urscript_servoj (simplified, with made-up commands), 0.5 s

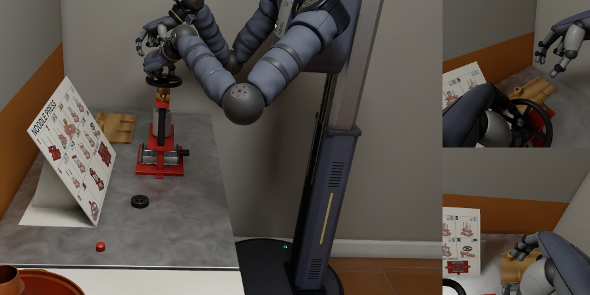R joints 24 18 -18 129 15 -103 62, 509 -142 327, 16 42 -90, 91 -40 -3, 45, tips 15 16 125, 24 77 125, 6 77 125, -10 40 66, -22 39 59. L joints 47 37 -59 118 53 -59 58, 463 -8 292, -21 -50 -84, -93 38 0, 11, tips 16 -27 124, 15 -61 125, 7 -45 63, -10 -42 56, -22 -42 51. Torso joints 787. Base. Camera 456 1421 738, -12 -90 -42, -99 9 9
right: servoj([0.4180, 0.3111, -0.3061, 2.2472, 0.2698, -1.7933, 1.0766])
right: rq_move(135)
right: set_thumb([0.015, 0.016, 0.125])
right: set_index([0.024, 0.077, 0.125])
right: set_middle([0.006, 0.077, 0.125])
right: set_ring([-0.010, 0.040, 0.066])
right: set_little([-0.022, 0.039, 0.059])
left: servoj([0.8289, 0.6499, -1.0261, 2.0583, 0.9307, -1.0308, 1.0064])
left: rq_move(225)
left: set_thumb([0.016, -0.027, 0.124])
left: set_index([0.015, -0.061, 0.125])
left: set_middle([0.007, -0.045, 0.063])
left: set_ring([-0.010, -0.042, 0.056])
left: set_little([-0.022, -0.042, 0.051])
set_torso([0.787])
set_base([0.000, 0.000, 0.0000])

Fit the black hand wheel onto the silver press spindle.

right: rq_move(133)
right: set_thumb([0.014, 0.016, 0.124])
right: set_ring([-0.010, 0.040, 0.065])
right: set_little([-0.022, 0.039, 0.060])
left: servoj([0.8266, 0.6498, -1.0274, 2.0571, 0.9283, -1.0302, 1.0062])
left: rq_move(185)
left: set_thumb([0.016, -0.016, 0.125])
left: set_index([0.015, -0.075, 0.126])
left: set_middle([0.007, -0.043, 0.066])
left: set_ring([-0.010, -0.040, 0.059])
left: set_little([-0.022, -0.041, 0.054])
set_base([0.000, 0.000, -0.0005])
